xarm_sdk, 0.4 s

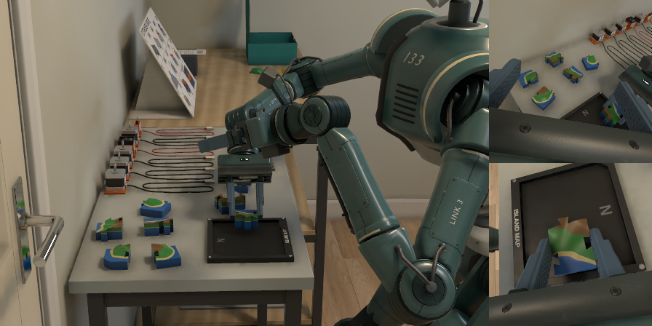R 411 -36 41, 0 72 -69, 100 0 0, 44. L 448 117 248, 70 -60 -39, -68 -73 -10, 110. Base. Camera 477 1352 673, -4 -93 -35, -100 4 0
right.set_servo_cartesian([411.2, -36.3, 40.7, -179.6, -46.0, 89.8])
right.set_gripper_position(343)
left.set_servo_cartesian([448.2, 117.4, 247.9, -166.2, -66.4, -55.5])
left.set_gripper_position(850)
base.move(0.0, 0.0, 0.0)

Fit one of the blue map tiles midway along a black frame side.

right.set_servo_cartesian([410.8, -35.2, 32.9, -179.0, -45.8, 88.9])
right.set_gripper_position(276)
